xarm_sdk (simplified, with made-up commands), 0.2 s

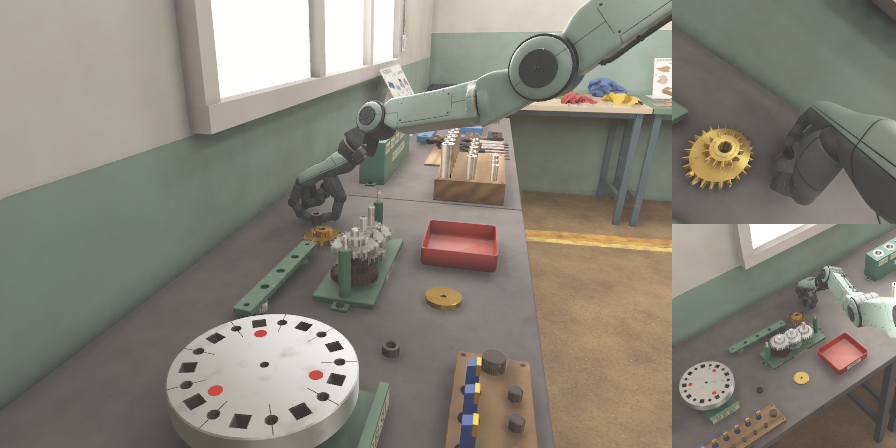R 800 -160 6, 2 8 -100, 100 3 2, 9, tips 22 36 129, 24 75 131, 8 54 76, -14 52 67. Base. Camera 417 767 395, 32 -87 -37, -94 -34 -1
arm.set_servo_cartesian([799.9, -159.7, 6.4, 178.6, -4.6, 92.1])
arm.set_gripper_position(69)
arm.move_thumb(22.4, 35.6, 129.1)
arm.move_index(23.7, 74.6, 130.9)
arm.move_middle(8.0, 53.7, 76.2)
arm.move_ring(-13.7, 52.0, 67.0)
base.move(0.0, 0.0, 0.0)

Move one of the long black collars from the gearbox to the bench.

arm.set_servo_cartesian([800.0, -159.8, 6.1, 178.6, -4.6, 92.1])
arm.set_gripper_position(80)
arm.move_thumb(22.5, 35.1, 128.7)
arm.move_index(23.9, 75.1, 130.5)
arm.move_middle(8.0, 53.2, 76.9)
arm.move_ring(-13.7, 52.1, 66.9)
base.move(0.2, 0.0, 0.0)
